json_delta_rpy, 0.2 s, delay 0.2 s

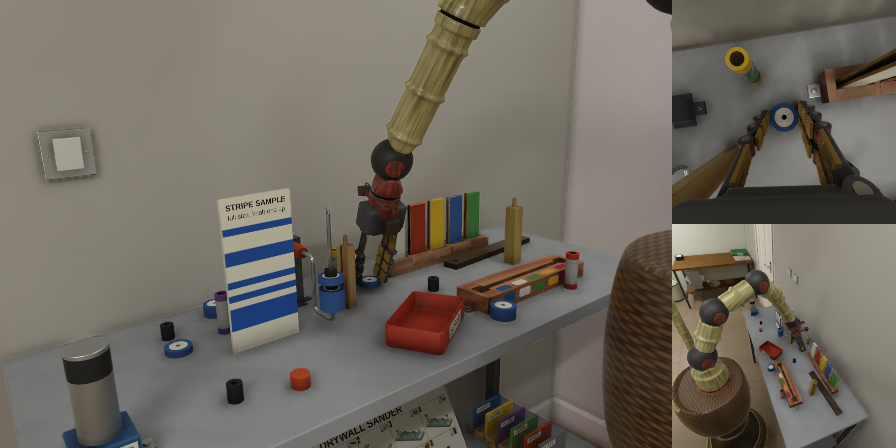R 680 106 35, 34 -9 -94, -24 -97 1, 46. Camera -116 905 442, 72 -64 -25, -67 -74 -4

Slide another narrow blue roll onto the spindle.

{"arm": {"position": {"x": -3.0, "y": 5.0, "z": 41.4}, "rotation": {"roll": -0.1, "pitch": -0.1, "yaw": 0.4}, "grip": 0.31}}
